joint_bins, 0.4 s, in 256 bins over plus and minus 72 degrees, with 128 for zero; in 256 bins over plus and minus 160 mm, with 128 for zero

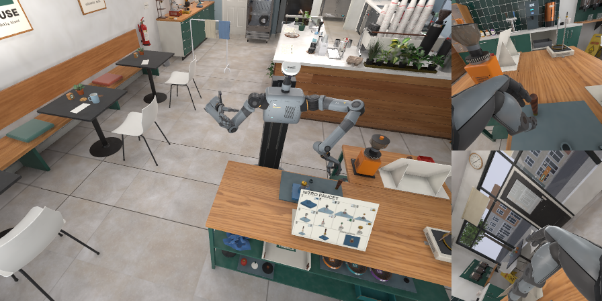R joints 4 31 57 119 -86 81 -118, 417 -365 515, 42 91 1, 90 -41 -10, 96, tips 17 -13 122, 29 106 123, 6 107 125, -18 107 121. L joints 92 78 -115 115 -127 83 -7, 497 362 141, 46 9 -88, 15 -99 -2, 33, tips 17 -22 123, 26 -71 125, 6 -71 124, -13 -40 67. Torso joints 680. Base. Camera 1649 -282 1315, -74 -8 -67, -11 99 0

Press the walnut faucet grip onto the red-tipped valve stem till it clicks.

128 128 128 128 128 128 128 255 128 128 128 128 128 128 128 128 128 128 128 128 118 130 120 131 105 123 154 87 128 128 128 128 128 128 128 128 128 128 128 128 129 128 128 128
